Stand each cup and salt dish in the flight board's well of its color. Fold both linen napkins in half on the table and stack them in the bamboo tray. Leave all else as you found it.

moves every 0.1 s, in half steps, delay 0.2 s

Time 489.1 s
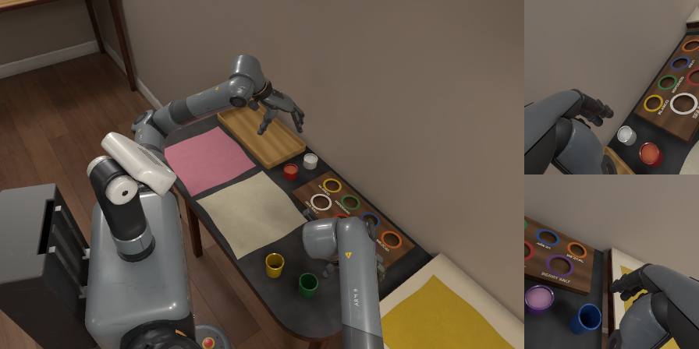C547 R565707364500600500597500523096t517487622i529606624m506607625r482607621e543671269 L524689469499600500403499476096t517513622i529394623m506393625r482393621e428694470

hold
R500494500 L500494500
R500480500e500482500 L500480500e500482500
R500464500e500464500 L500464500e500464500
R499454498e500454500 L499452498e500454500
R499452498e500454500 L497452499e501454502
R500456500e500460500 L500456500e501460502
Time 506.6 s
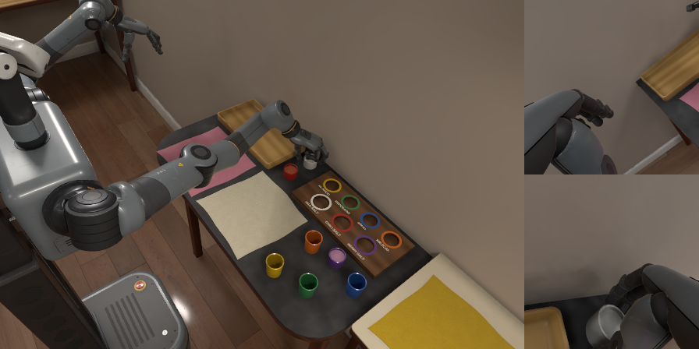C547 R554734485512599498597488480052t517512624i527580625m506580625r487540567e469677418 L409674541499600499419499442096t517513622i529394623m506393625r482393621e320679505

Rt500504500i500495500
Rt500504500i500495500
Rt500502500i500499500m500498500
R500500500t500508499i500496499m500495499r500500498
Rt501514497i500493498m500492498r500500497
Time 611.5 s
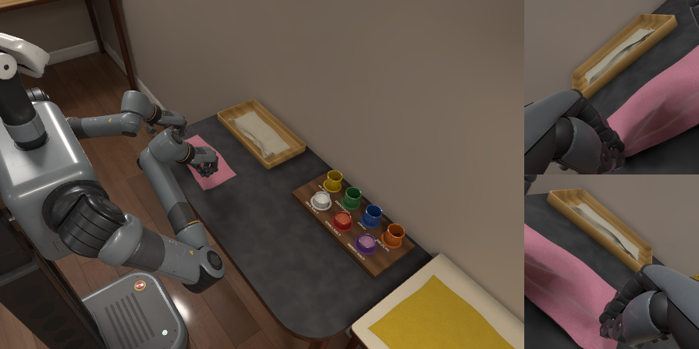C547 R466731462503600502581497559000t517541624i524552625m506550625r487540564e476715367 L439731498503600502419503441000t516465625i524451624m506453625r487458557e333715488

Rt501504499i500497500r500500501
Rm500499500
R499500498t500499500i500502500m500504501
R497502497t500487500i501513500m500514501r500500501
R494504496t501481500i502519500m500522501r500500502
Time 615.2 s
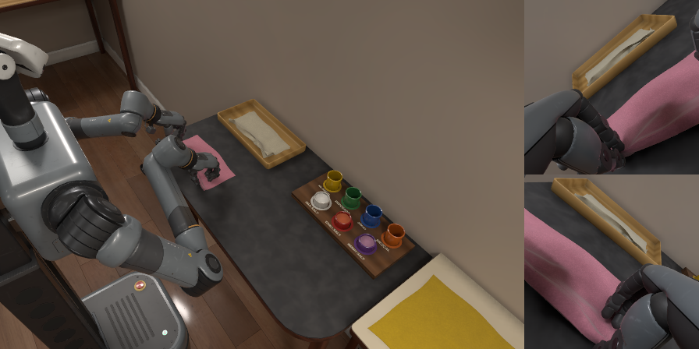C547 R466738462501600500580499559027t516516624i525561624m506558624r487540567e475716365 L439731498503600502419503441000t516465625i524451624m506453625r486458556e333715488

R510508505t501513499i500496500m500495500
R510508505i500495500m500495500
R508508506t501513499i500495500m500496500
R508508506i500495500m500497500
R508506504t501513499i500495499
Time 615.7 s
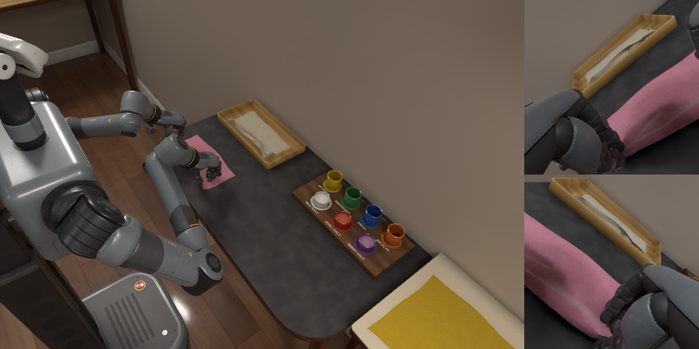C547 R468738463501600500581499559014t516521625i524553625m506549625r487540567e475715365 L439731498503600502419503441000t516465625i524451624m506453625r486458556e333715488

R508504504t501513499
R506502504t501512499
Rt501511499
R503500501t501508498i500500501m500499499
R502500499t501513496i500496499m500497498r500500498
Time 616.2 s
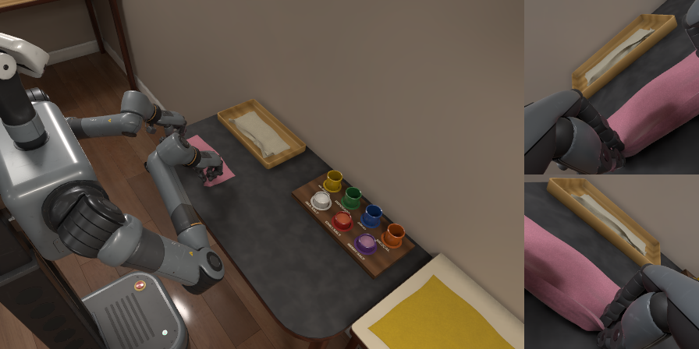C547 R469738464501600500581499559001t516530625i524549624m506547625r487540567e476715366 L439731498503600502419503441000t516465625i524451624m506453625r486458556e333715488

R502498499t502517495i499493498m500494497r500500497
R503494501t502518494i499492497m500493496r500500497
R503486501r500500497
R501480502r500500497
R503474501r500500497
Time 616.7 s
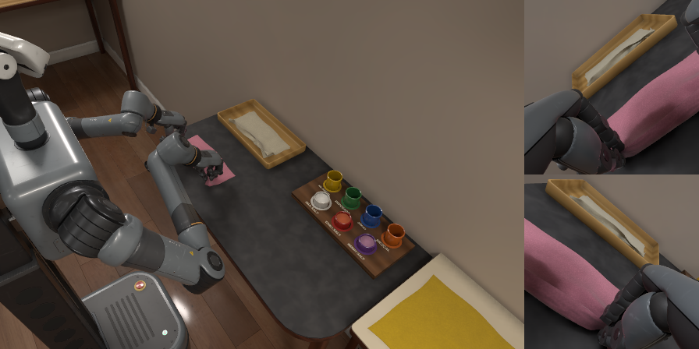C547 R470737464501600500581499559000t516533624i524549625m506548625r487540564e476715366 L439731498503600502419503441000t516465625i524451624m506453625r486458556e333715488

R503470503r500500497e510490509
R503480501r500500497e509490507
R502492499
Rr500501498
hold
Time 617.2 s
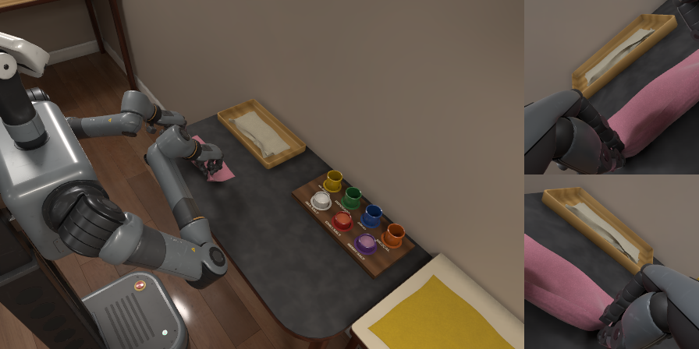C547 R470731464501600501581499559000t516533624i524549625m506548624r487540559e477713368 L439731498503600502419503441000t516465625i524451624m506453625r486458556e333715488

R501498502 L501498502
R509478507r500501499 L511476507
R520454516 L522450516
R532434525r500501499 L534432526
R540424531 L543422534
R546422535501500497500 L549420538501500497500
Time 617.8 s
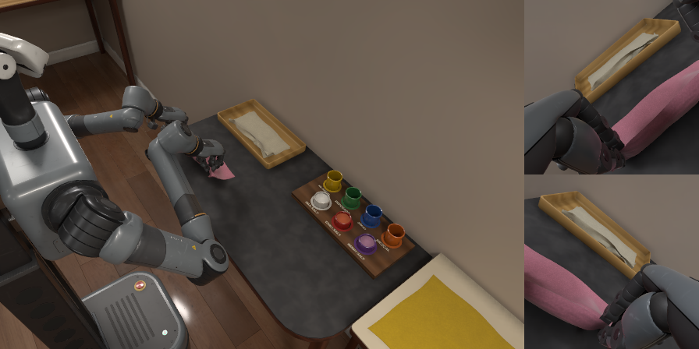C547 R472726466501600501581498559000t516533624i524549625m506548624r487542557e478711371 L441726500503600502419504441000t516465625i524451624m506453625r486458556e338715491

R551426537504500494500 L554424541502500495500
R557434542507500491500e525456529 L560434545506498492500
R562444546511500488500 L568446549509498489500
R570458550511500488500 L573460553511500488500
R573470553510498486500 L576470556510500486500
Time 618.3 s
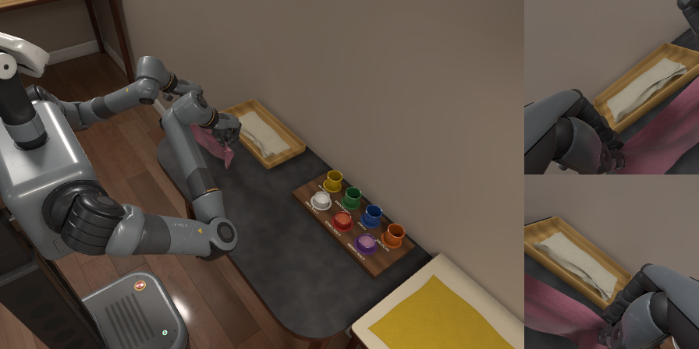C547 R485706476505600503581494559000t516533624i524549625m506548625r486543556e484702382 L455706510506600504420507441000t516465625i524451624m506453625r486458556e358711502

R574482555512498485500 L579484557510500486500
R576492556512500485500 L582494559512500485500
R578500555512500485500t502517495e507476514 L580500559512500485500
R578504555512500485500 L580504561510500486500
R576508556512500485500 L580510559510500486500e541484503
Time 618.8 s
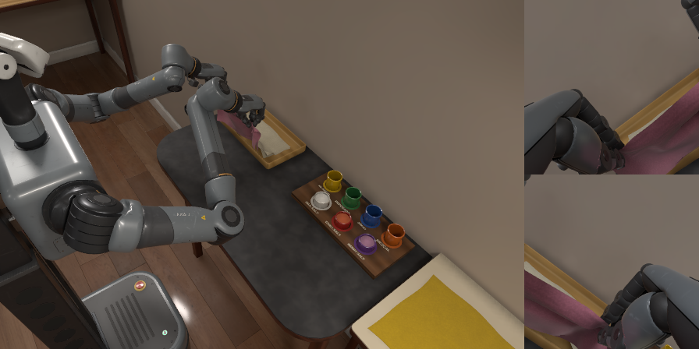C547 R503699489516598511579481559000t516533624i524549625m506548625r486543556e487693387 L475699524516598512421520442000t516465625i524451624m506453625r486458556e373705506

R575512557512500485500 L580512559512500485500
R572516556511500488500 L577516558509500489500
R566518551508498493500 L571518554506500492500
R557514542 L560516545504500494500
R540512531503500497500 L543512532
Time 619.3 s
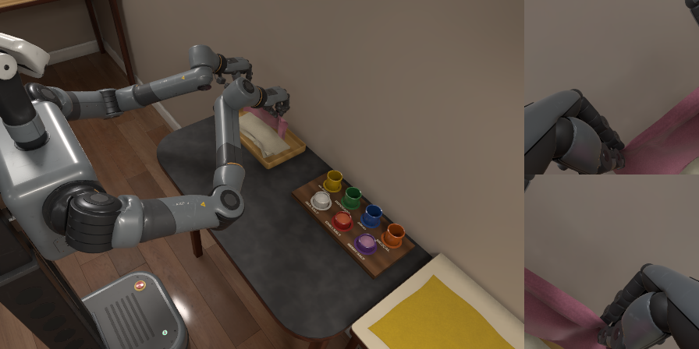C547 R527701506528594520575465556000t516533624i524549625m506548625r486543556e486687395 L499701542527594520424534444000t516465625i524451624m506453625r486458556e385700506

R520508516 L522508516
hold
hold
hold
hold
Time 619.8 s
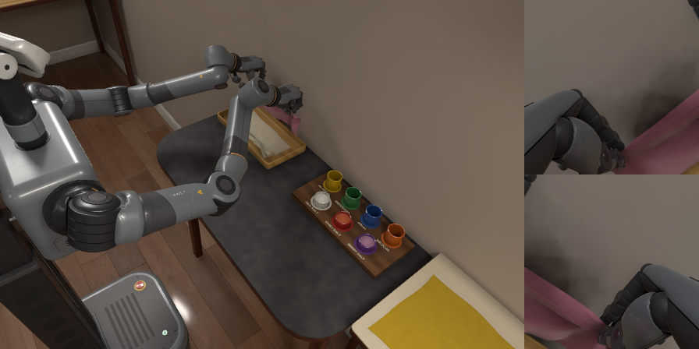C547 R536703513530593522574462555000t516533624i524549625m506548625r486543556e484684401 L509703550529593522425537445000t516465625i524451624m506453625r486458556e393697505

hold
L500500500
hold
hold
hold
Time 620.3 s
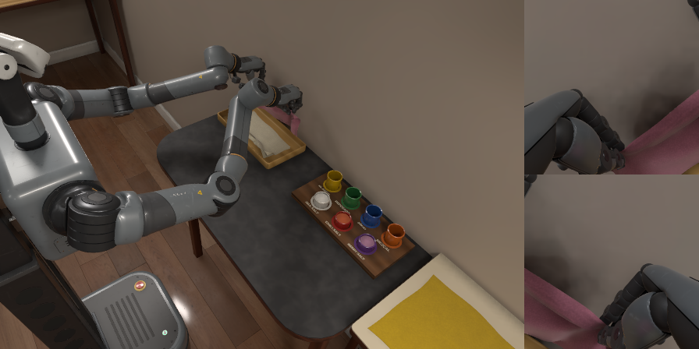C547 R536703513530593523574462555000t516533624i524549625m506548625r486543556e484684401 L509704549530593522425537445000t516465625i524451624m506453625r486458556e393697505

hold
hold
hold
hold
hold
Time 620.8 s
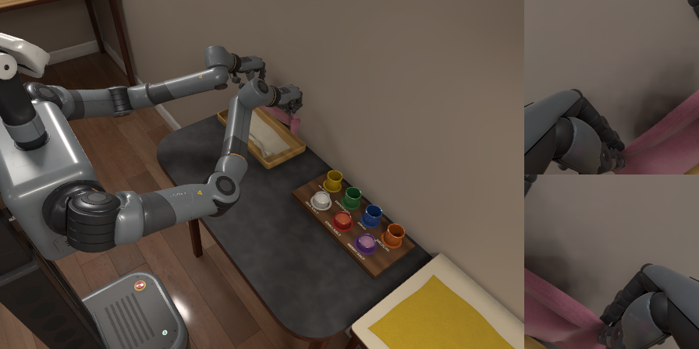C547 R536703513530593523574462555000t516533624i524549625m506548625r486543556e484684401 L509704549530593522425537445000t516465625i524451624m506453625r486458556e393697505

hold
hold
R497520499 L497522499
R494544496e499516492 L494544496
R485560488499500503500 L486558490
R477560483496500506500 L477560483497500503500
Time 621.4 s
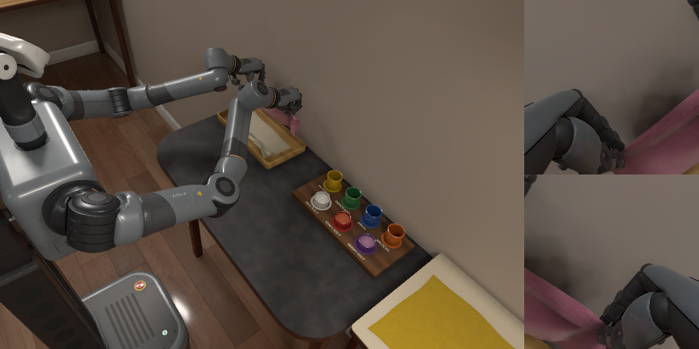C547 R536706512530593523574462555000t516533624i524549625m506548625r486543556e483685401 L508707549530593522425537445000t516465625i524451624m506453625r486458556e393698505

R468556475489500512500 L468556475491500511500
R463550473486500520500 L463548473486500520500
R460548471483500523500 L460548471483500525500
R460548469481500524500 L462548469481500525500
R460544469481500525500 L460546469481500525500e489500504
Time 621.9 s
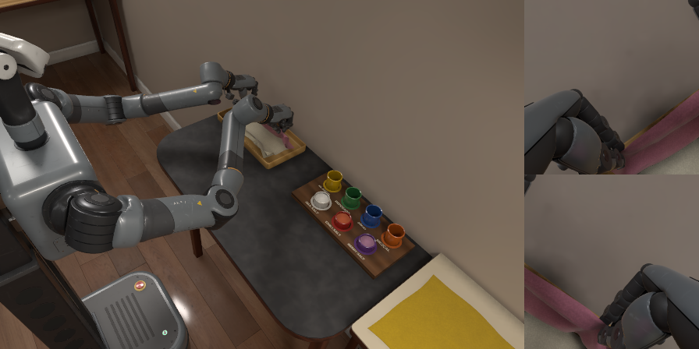C547 R528722506520597515578475558000t516533624i524549625m506548625r486543556e483692396 L500722543520597515422525442000t516465625i524451624m506453625r486458556e387704503

R460542471483500523500 L460542471483500523500
R466534476487500517500 L466534476487500517500
R474524479493500509500m500493497e502508489 L475524481493500509500m500506496
R487512487497500503500t502511496i500499499m500500498r500499502 L486510490t502488496i500501499m500500498r500500502
R496502495t501501499i501511502m500511500r500499505 L496502495t501500498i501490501m500488500r500502506
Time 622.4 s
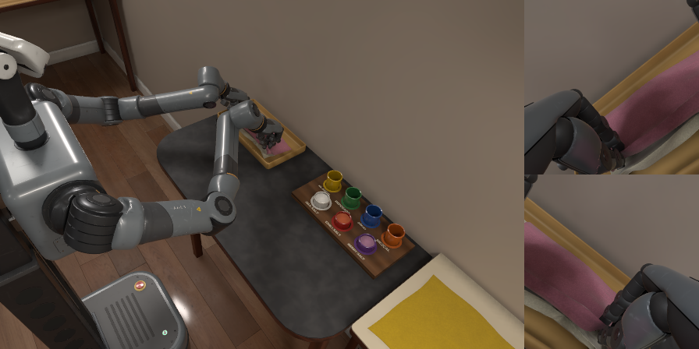C547 R517733499501600501580499560000t516533624i524549625m506548625r486543556e481696395 L490733535501600501420501440000t516465625i524451624m506453625r486458556e384705503

Rt501493499i502518501m500517500r500497507 Lt501509499i501484500m500483500r500501507
Rt500491500i502518501m500518501r500498507 L500500500t501512499i502482500m500481500
Ri501513499m500511500r500499505 Lt500510500i501487499m500489500r500501505
Ri501505498 Li501494500
Ri500501499m500501500 Lt500501500i500499500
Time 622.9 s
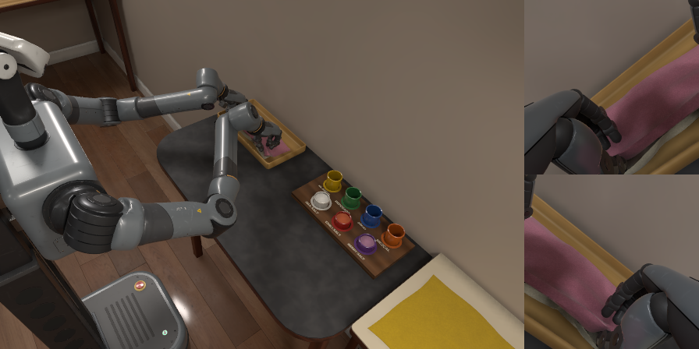C547 R516734497500600500580500560022t517527623i525565626m506566625r487540565e482696393 L489734534500600500420500440022t517472623i525435625m506434624r487459564e382706502

Lr500500501
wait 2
R498498501 L499498498
R497496499 L497496499
R497492499 L497494499
R499490498 L499490498
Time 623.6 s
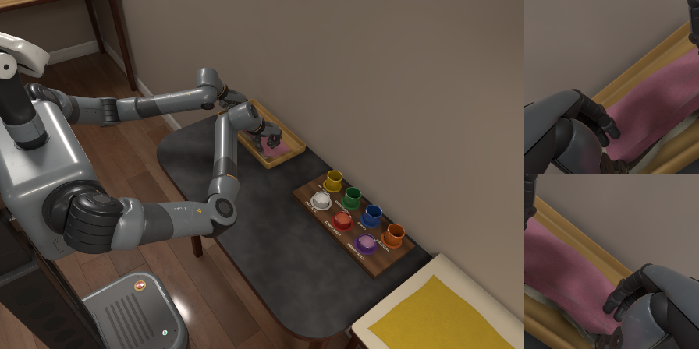C547 R516733497500600500580500560027t516525624i525568625m506569625r487540566e482696393 L489734534500600500420501440026t517475623i525432625m506432624r487460567e382706503

hold
L500496500
hold
hold
R494470494t500498500i500503500m500502500 L492470496t500503500i500497500m500497500
R487440486t500492500i501508500m500508500 L484442491t500509500i501491500m500491500
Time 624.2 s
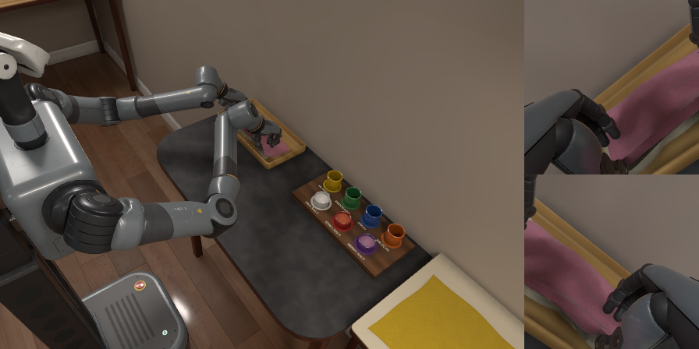C547 R516732497500600500580500560027t516525624i525568625m506569625r487540566e482696393 L488732534500600500420501440026t517475623i525432625m506432624r487460567e382706503

R472426469t500487500i501513500m500513500 L462428481t500514500i501486500m500486500
R458432451t500486500i501514500m500514500 L440432472t500514500i501487500m500487500
R446446436i501509500m500509500 L424446465t500509500
R441460427e512518449 L415460462
R440470423 L410472461499500503500
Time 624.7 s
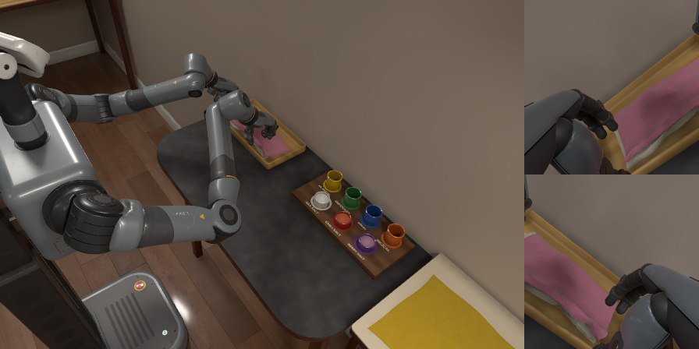C547 R509717489501600501580499559055t516512624i527583625m506583625r487540566e485695389 L479717530501600501420501440056t517489623i527417625m506417624r487460567e377705505

R439476426 L412476460
R446480434 L422478465
R456484445 L436482473e450502496
R475490471 L463492485
L488498496
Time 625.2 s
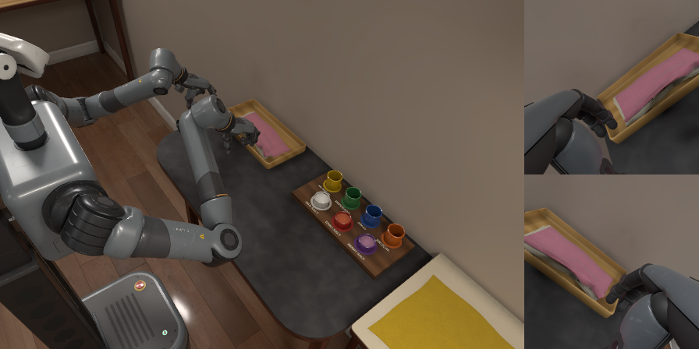C547 R493709471501600501580499560059t516509624i527585625m506585625r487540566e486701376 L457710520501600500420501440060t517492623i527415625m506415624r487460567e360708504

hold
hold
R505510526
R508520554
R512526576
